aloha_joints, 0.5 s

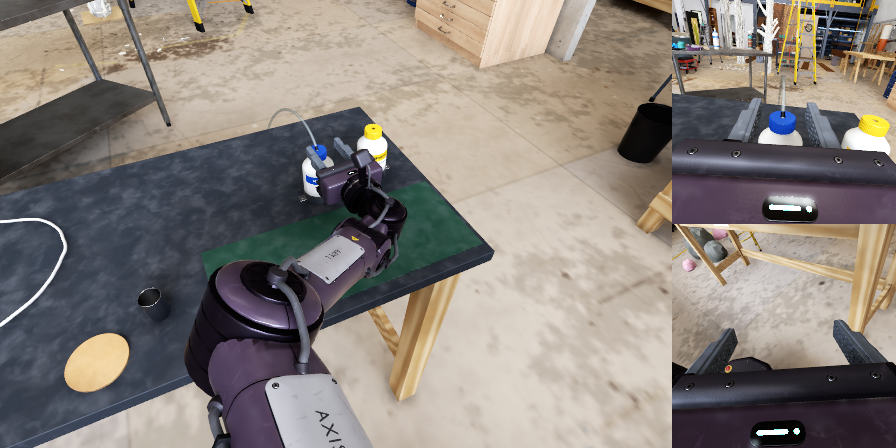R joints 41 51 -59 89 -55 32 -144, 455 -80 21, -9 90 -43, 98 0 -20, 110. L joints 73 51 -110 59 28 -62 -80, 715 572 147, 66 75 4, 75 -66 0, 49. Torso joints 726. Camera 154 328 593, 63 25 -73, 36 -93 -1
[1.271, 0.883, -1.923, 1.036, 0.481, -1.074, -1.404, 0.45, 0.718, 0.884, -1.029, 1.553, -0.968, 0.566, -2.521, 1.00, 0.726]

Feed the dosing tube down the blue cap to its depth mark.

[1.367, 0.940, -2.103, 1.306, 0.697, -1.279, -1.546, 0.64, 0.719, 0.883, -1.030, 1.552, -0.969, 0.566, -2.522, 1.00, 0.726]
